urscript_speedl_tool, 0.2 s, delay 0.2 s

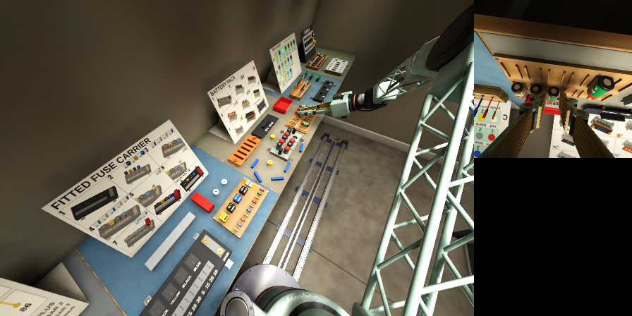R 425 618 830, -67 57 47, -57 0 -82, 29. Base. Camera 1513, 0 80 60, 100 0 0

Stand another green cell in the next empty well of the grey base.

speedl(in_tool([0.000, 0.000, 0.000, 0.00, 0.00, 0.00]), a=5)
rq_move(213)
set_base([0.000, 0.000, 0.00])
